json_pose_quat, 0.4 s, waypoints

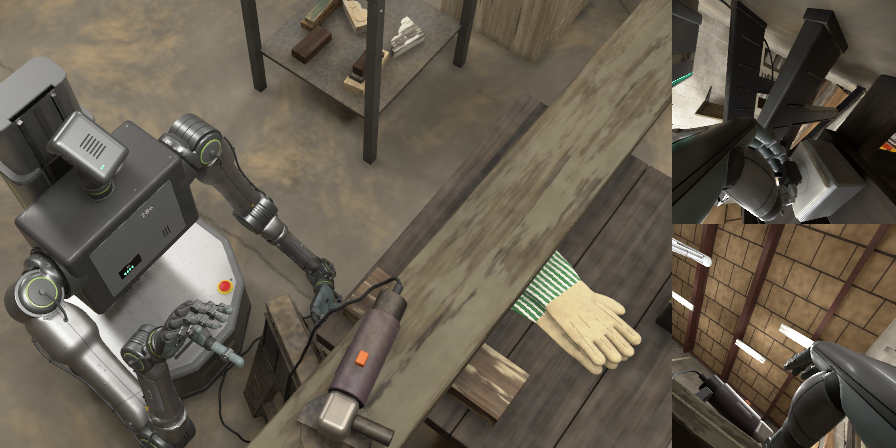R 586 -116 1064, 94 24 22, -28 21 94, 114, tips 18 -13 147, 25 124 148, 5 125 149, -15 125 145, -33 123 122. L 526 302 216, 87 -1 49, 1 100 1, 27, tips 17 -35 147, 24 -80 149, 5 -81 148, -15 -76 145, -33 -78 130. Camera 1096 -414 2484, -31 37 -87, 78 63 -1
{"right": {"position": [0.586, -0.116, 1.064], "rotation": [0.560, 0.311, 0.540, 0.546], "gripper": 0.114, "thumb": [0.018, -0.013, 0.147], "index": [0.025, 0.124, 0.148], "middle": [0.005, 0.125, 0.149], "ring": [-0.015, 0.125, 0.145], "little": [-0.033, 0.123, 0.122]}, "left": {"position": [0.526, 0.302, 0.216], "rotation": [0.864, 0.006, 0.504, -0.004], "gripper": 0.027, "thumb": [0.017, -0.035, 0.147], "index": [0.024, -0.080, 0.149], "middle": [0.005, -0.081, 0.148], "ring": [-0.015, -0.076, 0.145], "little": [-0.033, -0.078, 0.130]}}

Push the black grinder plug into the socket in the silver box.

{"left": {"position": [0.544, 0.303, 0.217], "rotation": [0.864, 0.006, 0.504, -0.002], "gripper": 0.012, "thumb": [0.023, -0.075, 0.129], "index": [0.024, -0.055, 0.140], "middle": [0.005, -0.067, 0.143]}}
